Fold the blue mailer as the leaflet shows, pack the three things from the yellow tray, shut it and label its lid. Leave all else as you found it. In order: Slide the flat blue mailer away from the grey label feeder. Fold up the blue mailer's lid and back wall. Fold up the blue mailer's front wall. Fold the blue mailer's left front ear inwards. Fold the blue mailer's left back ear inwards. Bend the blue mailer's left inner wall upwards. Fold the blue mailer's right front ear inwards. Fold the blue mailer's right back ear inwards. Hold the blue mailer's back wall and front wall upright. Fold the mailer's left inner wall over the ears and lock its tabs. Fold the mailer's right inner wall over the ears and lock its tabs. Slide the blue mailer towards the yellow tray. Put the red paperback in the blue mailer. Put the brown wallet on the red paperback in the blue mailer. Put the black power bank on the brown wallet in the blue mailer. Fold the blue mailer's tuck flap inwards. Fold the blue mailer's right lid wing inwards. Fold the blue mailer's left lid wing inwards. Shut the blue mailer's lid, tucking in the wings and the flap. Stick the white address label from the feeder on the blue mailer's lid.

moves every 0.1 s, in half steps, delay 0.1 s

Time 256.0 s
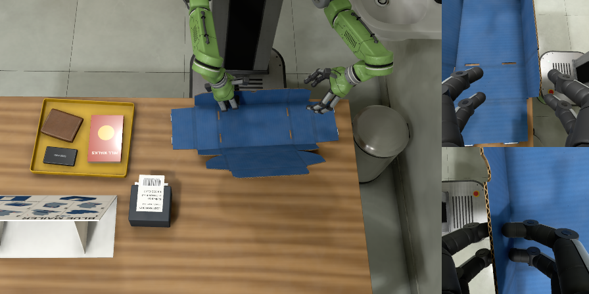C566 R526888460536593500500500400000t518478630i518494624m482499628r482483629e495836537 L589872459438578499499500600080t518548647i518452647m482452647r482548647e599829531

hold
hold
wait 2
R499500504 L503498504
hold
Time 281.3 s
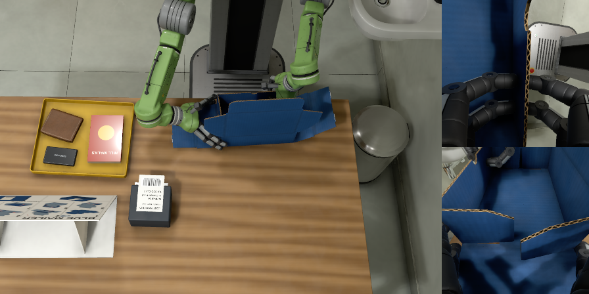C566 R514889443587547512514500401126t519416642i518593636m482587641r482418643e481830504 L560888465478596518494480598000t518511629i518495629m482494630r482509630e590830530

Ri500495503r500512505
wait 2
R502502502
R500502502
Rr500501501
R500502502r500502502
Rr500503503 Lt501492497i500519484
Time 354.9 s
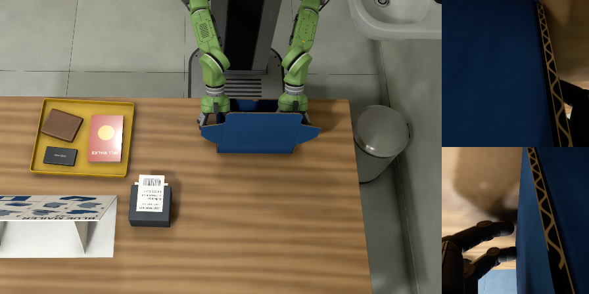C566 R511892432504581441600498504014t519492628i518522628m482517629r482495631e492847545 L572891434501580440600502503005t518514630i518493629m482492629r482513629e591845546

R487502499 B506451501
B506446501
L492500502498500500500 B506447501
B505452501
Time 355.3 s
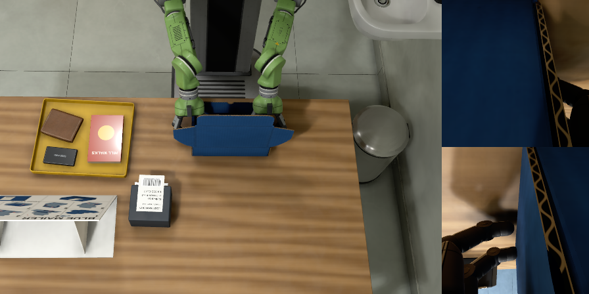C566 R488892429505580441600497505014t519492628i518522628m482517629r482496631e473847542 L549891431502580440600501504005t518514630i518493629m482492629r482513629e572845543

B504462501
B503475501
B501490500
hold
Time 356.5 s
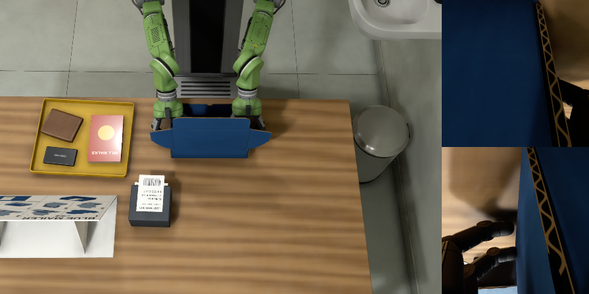C566 R475892428505581441600498505014t519492628i518522628m482517629r482496631e456847540 L536891429501580440600501504005t518514630i518493629m482492629r482513629e555845542

Lr500494498
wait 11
Lt500496498i500504497m500505497
Rt500497501i500500501m500497499r500504496 Lt500498499i500501499m500502499r500498499
Rt500491502i500500502m500501500r500492498 Lt500501500i500499500m500499500r500501500
Rt500487503i500500503m500505502r500484500 Lt500501500i500499500
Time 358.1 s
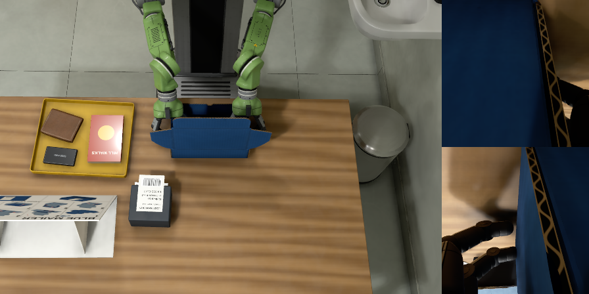C566 R475892428505581441600498505016t519490628i518522628m482517629r482495631e456847540 L536891430501580440600501504006t518514630i518492629m482491629r482513630e555845542

Rm500506501r500483500 Lt500502500i500498500m500498500r500502500
Rm500505501 Lt500502500i500497500m500497500r500502500
Rt500498500m500502500r500495500 Lt500505500i500494500m500494500r500505500
Lt500508501i500488501m500489501r500508500
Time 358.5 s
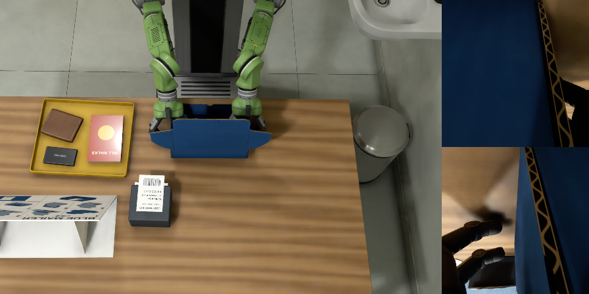C566 R475892428505581441600497505027t519478631i518522630m482522630r482478630e456847540 L535891429501580440600502504012t518517630i518490629m482489629r482516630e555845542

Ri500501502 Lt500505500r500506500
Lt500501500r500503500
Li500497501m500497500
hold
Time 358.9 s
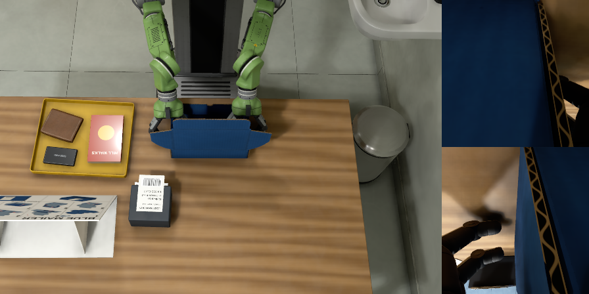C566 R475892428505581441600497505028t519477631i518522630m482523630r482478630e456847540 L535891430501580440600502504028t518523630i518479630m482479630r482523630e555845542

R501498504500502500500i500502501 L501494504
R506470517505506503500 L503462516508504498500i500499500
R511434534511508506500i500502501 L504422530518506500500
R506412538519506504500i500500499 L510402531533496510500
R496406529527504503500i500499499 L519404523545484521500
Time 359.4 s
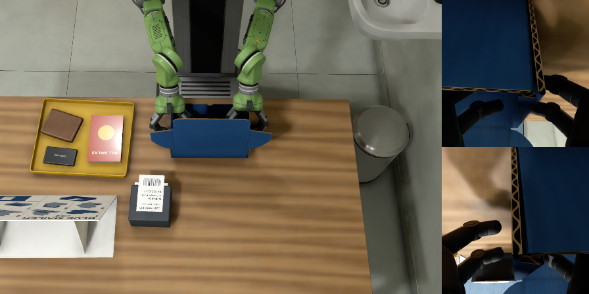C566 R476888430503582443600498503029t519477631i518523631m482523630r482478630e456846540 L536886432500582443600501502028t518522630i518478631m482478630r482523630e555843541

R471414516531502502500 L529424512554468536500
R446428507535502501500 L538446507561452551500
R427442503537500501500 L542464504563442559500
R421450502535500501500 L544470505561440559500
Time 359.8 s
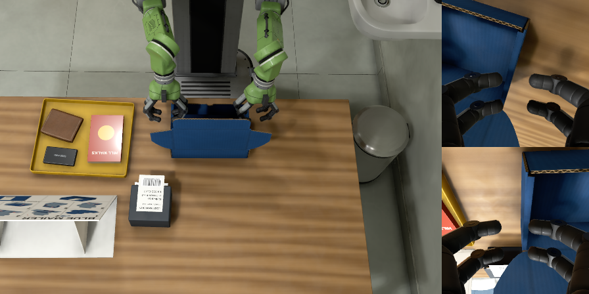C566 R470868436500593462600500500029t519477631i518522631m482523630r482478630e458839530 L541869438485596477594522528029t518522630i518478631m482478630r482523630e554832525

R444466503523500502500 L544474507561440559500
L545476511559438559500
L543478512559440559500
L543480512559440559500
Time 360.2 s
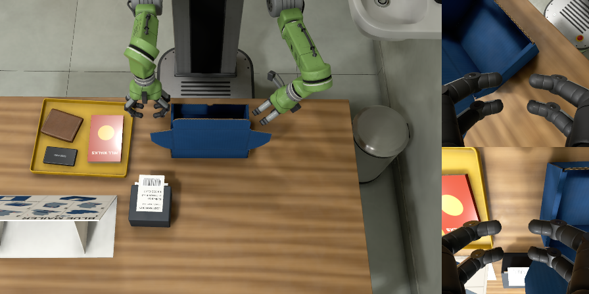C566 R459862437500598478600500500029t519477631i518522631m482523630r482478630e457832521 L549863439447585503556532576029t518522630i518478631m482478630r482523630e562817512

L541482512559440559500e554480477
R498500500 L537486513557442558500e548510494
L524490509536462538500e529516500
L507494507513486514500e511508502
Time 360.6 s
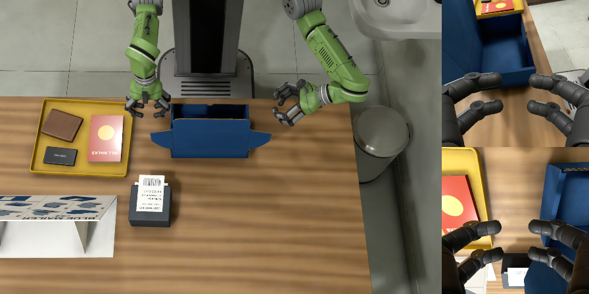C566 R459862437500598478600500500029t519477631i518522631m482523630r482478630e457833520 L557858441415552502506507600029t518522630i518478631m482478630r482523630e574812507

Le502502500
L496500503500500500500
hold
hold
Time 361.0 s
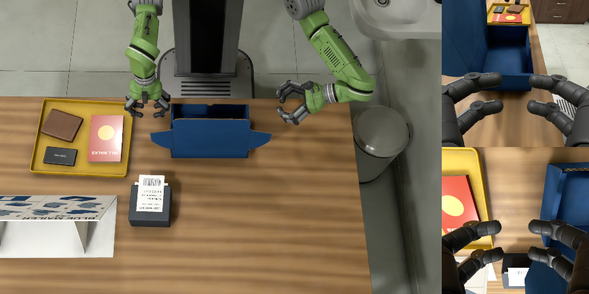C566 R459862437500598478600500500029t519477631i518522631m482523630r482478630e457833520 L558857442411547499500501600029t518522630i518478631m482478630r482523630e575813508

L498500500
R499498504
L496498503
hold
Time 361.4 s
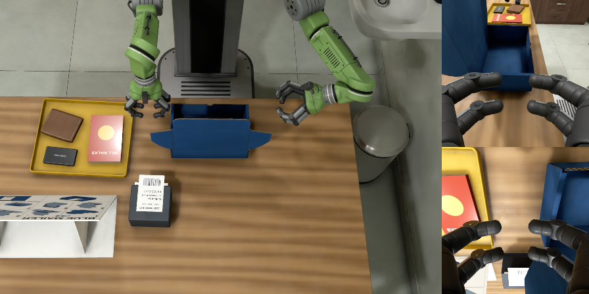C566 R459862437500598478600500500029t519477631i518522631m482523630r482478630e457833520 L558858441411546499500501600029t518522630i518478631m482478630r482523630e575813507

hold
hold
Rt500499502i500501502m500501502r500499502
Rt500489510i500511510m500511510r500489510
Rt500474516i500529517m500529517r500471517
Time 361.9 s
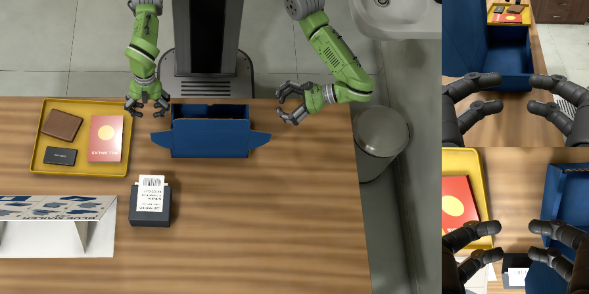C566 R459862437500598478600500500029t519477631i518523631m482523631r482477631e457833521 L558858441411546499500501600029t518522630i518478631m482478630r482523630e575813508

Rt500458513i500543513m500543513r500457513
Rt500466506i500538505m500537505r500462505
Rt500478499i500523499m500523499r500477499
Rt500490498
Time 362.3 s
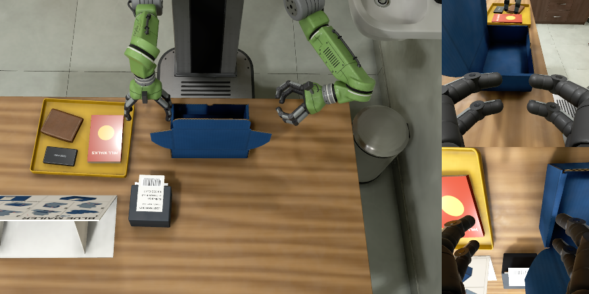C566 R459862437500598478600500500101t519442648i518559648m482559648r482441648e457833521 L558858442411547499500501600029t518522630i518478631m482478630r482523630e575813508

hold
hold
Lt500502502i500499502m500498502r500501502
Lt500511510i500489510m500489510r500511510
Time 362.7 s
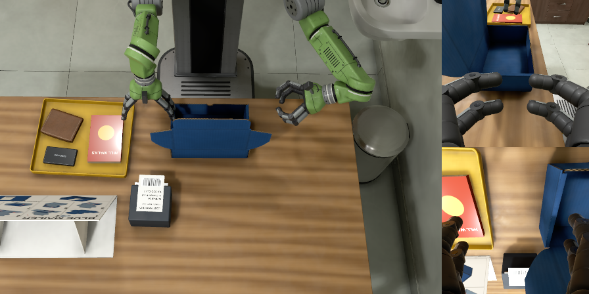C566 R459862437500598478600500500126t519426646i518574647m482575646r482426647e457833521 L558858442411546499500501600029t518522630i518478631m482478630r482523630e575813508

Lt500526516i500471517m500470517r500529517
Lt500541513i500457513m500457513r500543513
Lt501537506i500462505m500462505r500537505
Lt501521500i500477499r500523499
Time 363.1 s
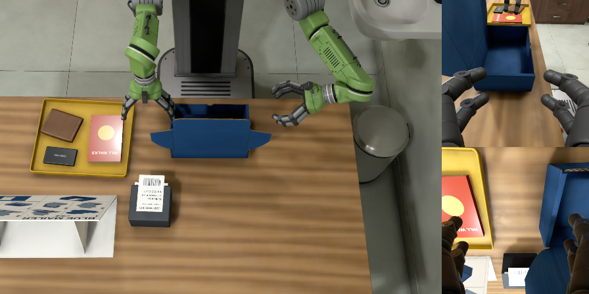C566 R459862437500598478600500500126t519426646i518574647m482575646r482426647e457833521 L558858442411546499500501600069t518542645i518457645m482457645r482543645e575813508

Lt500510499
Lt500504499
hold
Lt500498499i500500499m500502499r500499499
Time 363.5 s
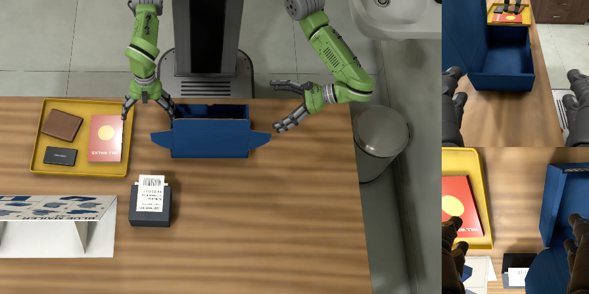C566 R459862437500598478600500500126t519426646i518574647m482575646r482426647e457833521 L558858442411546499500501600126t518573647i518426647m482426647r482574647e575813508

Lt500487504i500512504m500514504r500488504
Lt500479506i500515504m500515504r500485504
Lt500480505i500515504m500515504r500485504
Li500515503m500515503r500485503
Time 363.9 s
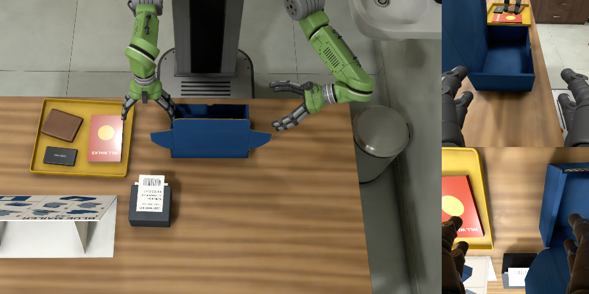C566 R459862437500598478600500500126t519426646i518574647m482575646r482426647e457833521 L558858442411546499500501600111t518561650i518435649m482437649r482565649e575813508

Lt500494500i500515502m500515502r500485502
Lt500495500i500512501m500512501r500487501
Lt500494499i500509500m500508500r500491500
Lt500494499i500507499m500506499r500493499
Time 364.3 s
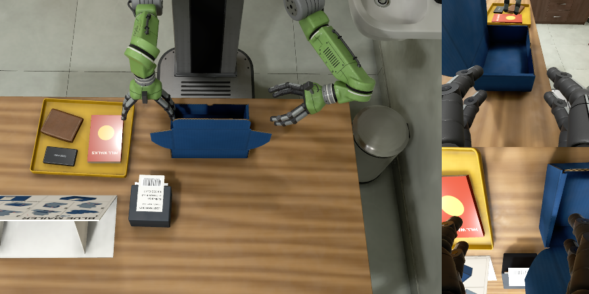C566 R459862437500598478600500500126t519426646i518574647m482575646r482426647e457833521 L558858442411546499500501600082t518548652i518451652m482452652r482549652e575813508

Lt500493498i500506499m500505499r500494499
Lt500491498i500506499m500505499r500494499
Lt500490497i500506499m500505499r500494499
Lt500490497i500505499m500505499r500495499
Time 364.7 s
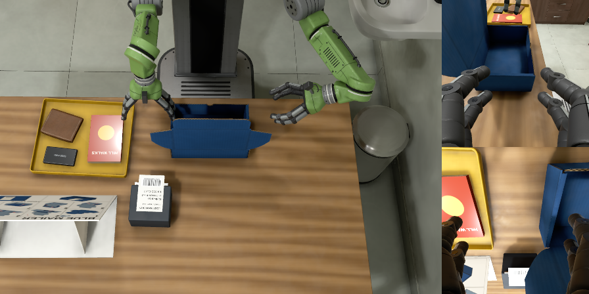C566 R459862437500598478600500500126t519426646i518574647m482575646r482426647e457833521 L558858442411546499500501600062t518538650i518460651m482461651r482539651e575813508

Lt500493497i500505498m500504498r500495498
Li500504498m500504498r500496498
L498498502t500499499i500504498m500504498r500496498
Li500504498m500504498r500496498
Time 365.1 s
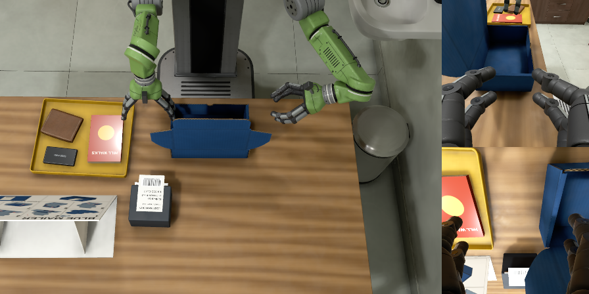C566 R459862437500598478600500500126t519426646i518574647m482575646r482426647e457833521 L558858442411547499500501600044t518527647i518468648m482468649r482531648e575813508

Li500504498m500504498r500496498
L498498502r500498499
hold
R494500501502500500500t500503500i500498500m500497500r500502500
R456512493508500498500t500506500i500495500m500494500r500505500
R412526481514500499500i500495500r500505500
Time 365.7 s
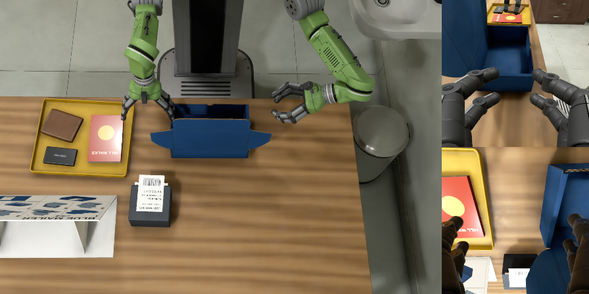C566 R458862437500598480600500500126t519428647i518573647m482572647r482428647e457832520 L557857442411546499500501600040t518528646i518472647m482472647r482528647e575813508

R389534474516500501500t500501501i500497501m500497501r500503501
R384536472518498500500t500508502i500487503m500487503r500513503
R385536474518498500500t500500501i500498501m500497501r500502501 L498498502
R391532477517500503500t500506501i500490502m500490502r500510502
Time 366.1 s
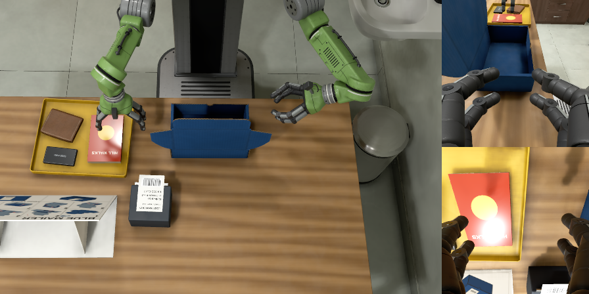C566 R438869432501600491600499501117t519433648i518566648m482566648r482434648e450830510 L557858441411547499500501600040t518528646i518472647m482472647r482528647e575813508

R428518486t500497499i500505498m500506498r500494498
R473504495502500502500i500505498
hold
R501498504
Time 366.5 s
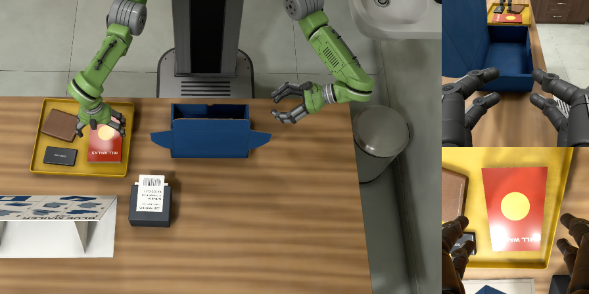C566 R422874428501600500600499501114t519434648i518564648m482565648r482435648e444828501 L557857441412547499500501600040t518528646i518472647m482472647r482528647e574813508

R500504502t500502499i500500499m500499499r500501499
R498538500t500505500i500498501m500497501r500503501
R498572498500502500500t500509501i500490502m500490502r500510502
R498574500t499500500i500499500m500499500r500501500
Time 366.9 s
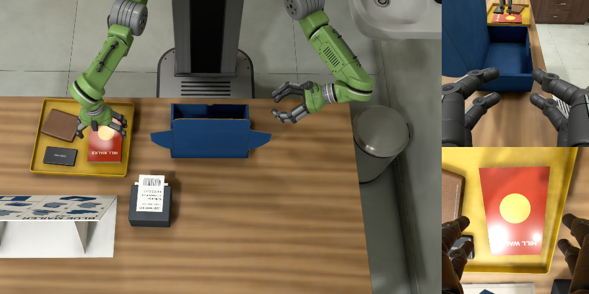C566 R422877429500600500600500501115t519435647i518566647m482566647r482434647e444829501 L557857442411546499500501600040t518528646i518472647m482472647r482528647e575813508

R498556502t500503501i500493501m500493501r500507501
R498536502t500496499i500503499m500504499r500497499
R500522502i500503499r500497499
R500510502
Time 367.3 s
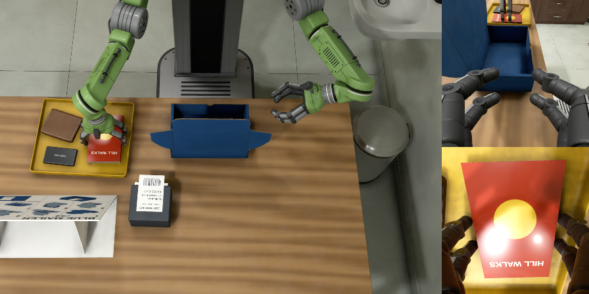C566 R422890428501600500600499500106t518439648i518561648m482561648r482440648e444834502 L557857442412547499500501600040t518528646i518472647m482472647r482528647e574813508

Ri500502499
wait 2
Rt500506500i500496500m500496500r500504500
Ri500490500m500491500r500510500
Ri500495500m500490500
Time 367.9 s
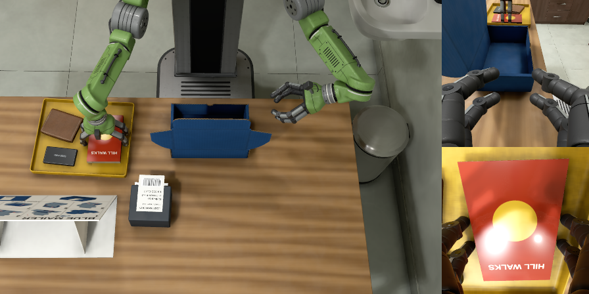C566 R422891428500600500600500500110t518437647i518563647m482564647r482436647e444834502 L557857442411547499500501600040t518528646i518472647m482472647r482528647e575813508

Rt500502500i500500499m500496500r500504500
Rt500502501i500493501m500495501r500506501
Rt500513501i500476501m500479501r500523501
Rt500524501i500461499m500463499r500538499
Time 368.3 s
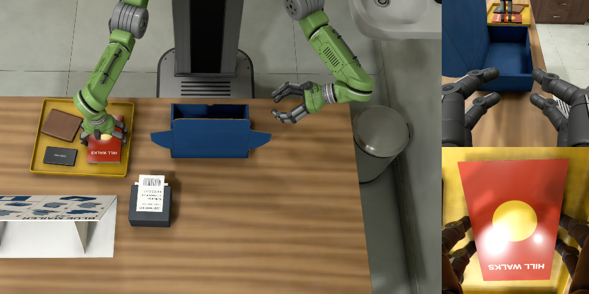C566 R422891428500600500600500500101t518441647i518558647m482559647r482441646e444834502 L557857442411547499500501600040t518528646i518472647m482472647r482528647e575813508

Rt500527500i500458497m500458497r500543497
R498494502
R498480502m500460497
R500450502498502500500
R505410503498508502500
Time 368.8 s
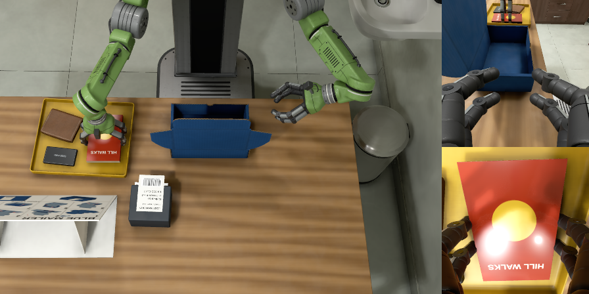C566 R422889428500600500600500500098t518442647i518556647m482557647r482442647e444834502 L557857442411547499500501600040t518528646i518472647m482472647r482528647e575813508

R516396507500526500500
R533416512502556500500t500525500i500461497m500462497r500541497
R544450516502578500500e516472509
R548472517502586498500e519486513
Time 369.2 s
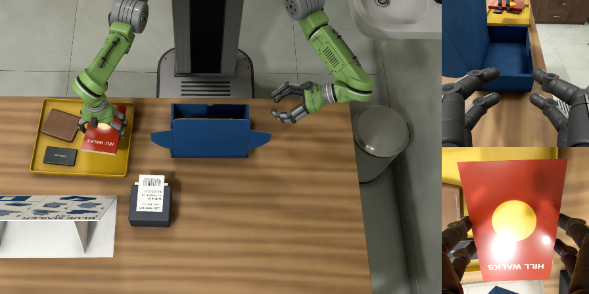C566 R425871430500600499598500479098t518442647i518556647m482557647r482442647e446827503 L557857442411547499500501600040t518528646i518472647m482472647r482528647e575813508

R550484516500586498500
R552490516500586498500t500524500i500462497m500463498r500540498
R560492516502586498500
R573490518502584498500
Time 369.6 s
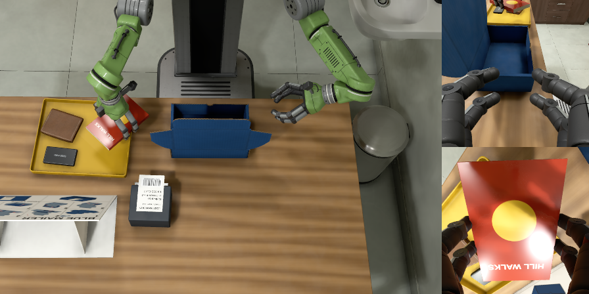C566 R436867433499600499566500425098t518442647i518556647m482557647r482442647e450824507 L557858442411547499500501600040t518528646i518472647m482472647r482528647e575813508

R593492514500572498500
R609496506500548500500
R620498500502526500500
R624498499500516498500
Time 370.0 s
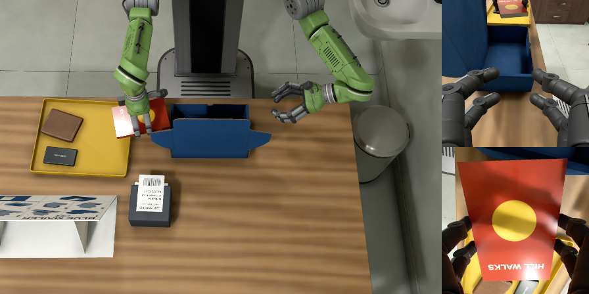C566 R452866435499600499523499403098t518442647i518556647m482557647r482442647e456820511 L557857442411547499500501600040t518528646i518472647m482472647r482528647e575813508

R624498499500514498500
R622498500500512498500
R622498498500512498500e542492475
R622500498500514498500
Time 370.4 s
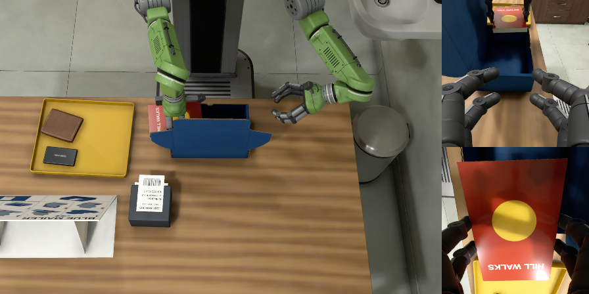C566 R482866434499600500509500400098t518442647i518556647m482557647r482442647e464816509 L557857442411547499500501600040t518528646i518472647m482472647r482528647e575813508

R607522497500512498500
R574560493
R540590494499502496500
R512594498
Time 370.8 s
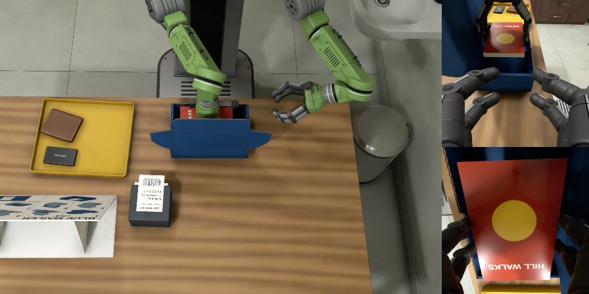C566 R505873433499600500501500400098t518442647i518556647m482557647r482442647e473816503 L558858442411546499500501600040t518528646i518472647m482472647r482528647e574813508

R500580500498500498500
R496554501
R496528501
hold
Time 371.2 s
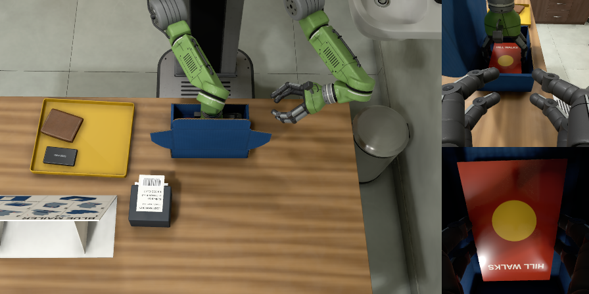C566 R507890433499600500500500400098t518442647i518556647m482557647r482442647e474823503 L557857442412547499500501600040t518528646i518472647m482472647r482528647e574813508

R496502503
hold
hold
Rt500513501i500479501m500480501r500522501
Rt500501500i500498500m500498500r500502500
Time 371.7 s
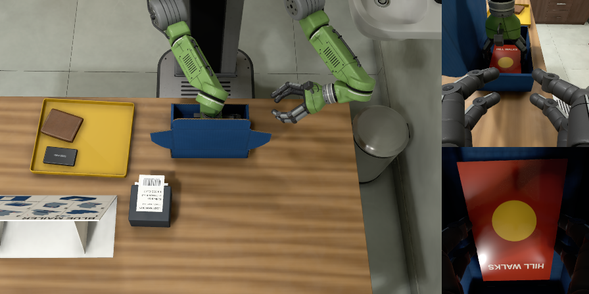C566 R506891433500600500500500400100t518441647i518557647m482557647r482441647e474823503 L558857442411546499500501600040t518528646i518472647m482472647r482528647e575813508

Rt500499500i500501500m500501500r500499500
Rt500499500i500501500m500501500r500499500
Rt500498500i500501500m500501500r500499500
Rt500498500i500502500m500502500r500498500
Rt500497500i500503500m500503500r500497500
hold
Rm500501500r500499500
hold
R498484502r500501500
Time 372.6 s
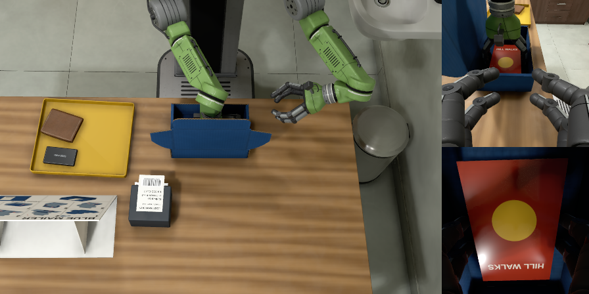C566 R506891433500600500500500400109t518436647i518562647m482562647r482437646e474823503 L558857442411546499500501600040t518528646i518472647m482472647r482528647e575813508

R498452502
R493418504
R480390510i500501500m500501500
R451392512500504500500t500501500r500499500e480466510
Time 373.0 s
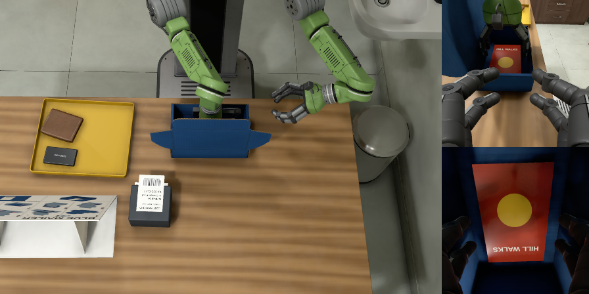C566 R506879433500600499500499400110t518436647i518562647m482562647r482438646e473820504 L558858442411546499500501600040t518528646i518472647m482472647r482528647e575813508

R408424510502508500500e465484517
R377462509502510500500e455494519 Le502502498
R363486507502510502500e453502522
R358496506502512502500
